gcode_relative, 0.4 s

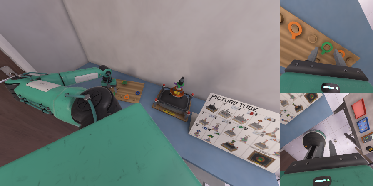R 454 -291 339, 1 0 -100, 17 -99 0, 18. L 173 673 60, 1 -1 -100, -93 37 -1, 55. Base. Head 59 47. Camera 93 69 643, 35 58 -73, 86 -52 0

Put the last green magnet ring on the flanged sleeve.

T2 G91 G1 X-1.5 Y2.4 Z-10.5
